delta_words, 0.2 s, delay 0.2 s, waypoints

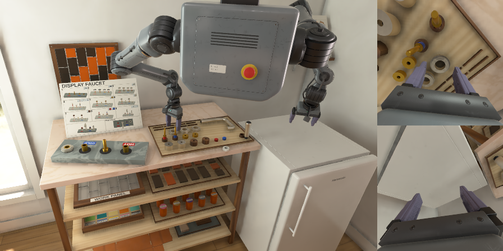R 594 578 1145, 11 88 46, -97 0 23, 94. L -58 713 1287, 0 100 0, -77 0 64, 65. Base. Camera 766, 2 48 88, 100 -4 0

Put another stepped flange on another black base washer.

R tipaway 0 L down 30 cw 1 B500499500
